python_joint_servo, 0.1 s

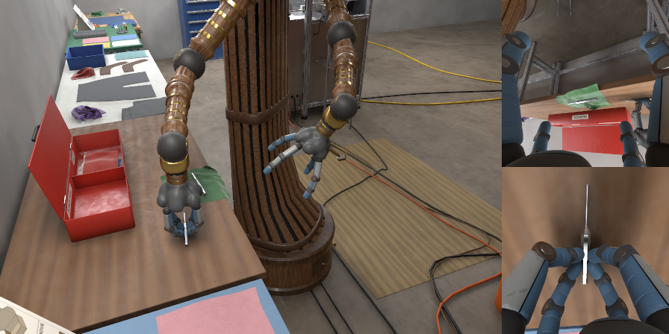R joints -40 -45 88 76 46 -79 -54, 51 -837 872, -1 0 -100, 100 -7 -1, 11, tips 0 -16 176, 15 3 177, 2 15 176, -16 -3 176. L joints -54 48 -37 35 63 -77 -139, 245 -494 943, -53 -20 -82, 79 -46 -40, 195, tips 0 109 179, 110 0 179, 0 -110 179, -110 0 179. Torso joints 602. Base. Camera 654 -1505 1599, -42 75 -51, 88 47 -3
right.servo_j([-0.705, -0.793, 1.533, 1.334, 0.806, -1.379, -0.936])
right.gripper.move(0.011)
right.move_thumb(0.000, -0.016, 0.176)
right.move_index(0.015, 0.003, 0.177)
right.move_middle(0.002, 0.015, 0.176)
right.move_ring(-0.016, -0.003, 0.176)
left.servo_j([-0.939, 0.831, -0.640, 0.605, 1.093, -1.342, -2.425])
left.gripper.move(0.195)
left.move_thumb(0.000, 0.109, 0.179)
left.move_index(0.110, 0.000, 0.179)
left.move_middle(0.000, -0.110, 0.179)
left.move_ring(-0.110, 0.000, 0.179)
torso.move(0.602)
base.move(0.000, 0.000, 0.000)

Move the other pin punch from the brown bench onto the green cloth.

right.servo_j([-0.695, -0.799, 1.532, 1.354, 0.810, -1.392, -0.931])
right.gripper.move(0.000)
right.move_thumb(0.000, -0.013, 0.175)
right.move_index(0.008, 0.000, 0.172)
right.move_middle(0.000, 0.008, 0.172)
right.move_ring(-0.010, 0.000, 0.173)
left.servo_j([-0.936, 0.829, -0.641, 0.612, 1.092, -1.343, -2.422])
